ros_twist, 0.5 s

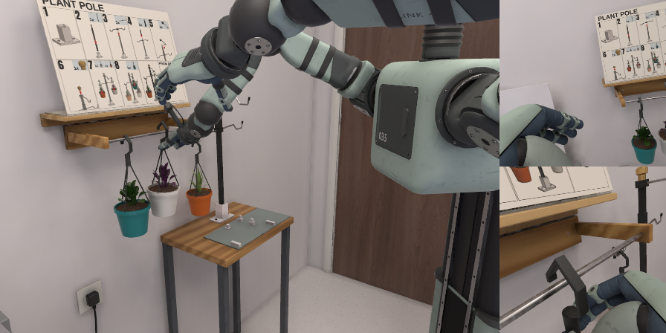R 622 -431 1113, 81 -27 -53, -31 -95 0, 9, tips 12 28 104, 20 48 105, 5 50 105, -8 34 49. L 494 63 1288, -4 -70 -72, -92 30 -24, 81, tips 13 10 103, 18 -89 104, 3 -89 105, -11 -90 102. Base. Camera 472 656 1333, -10 -96 -26, -99 10 -1

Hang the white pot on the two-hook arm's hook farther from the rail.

right_twist: {linear: {x: -0.089, y: 0.006, z: -0.008}, angular: {x: 0.00, y: 0.00, z: 0.00}}
right_gripper: {position: 0.000}
right_thumb: {thumb_x: 0.000, thumb_y: 0.000, thumb_z: 0.000}
right_index: {index_x: 0.000, index_y: 0.000, index_z: 0.000}
right_middle: {middle_x: 0.000, middle_y: 0.000, middle_z: 0.000}
right_ring: {ring_x: 0.000, ring_y: 0.002, ring_z: -0.001}
left_twist: {linear: {x: 0.000, y: 0.002, z: 0.000}, angular: {x: 0.00, y: 0.00, z: 0.00}}
left_gripper: {position: 0.081}
left_thumb: {thumb_x: 0.000, thumb_y: 0.000, thumb_z: 0.000}
left_index: {index_x: 0.000, index_y: 0.000, index_z: 0.000}
left_middle: {middle_x: 0.000, middle_y: 0.000, middle_z: 0.000}
left_ring: {ring_x: 0.000, ring_y: 0.000, ring_z: 0.000}
cmd_vel: {linear: {x: 0.000, y: 0.000}, angular: {z: 0.000}}
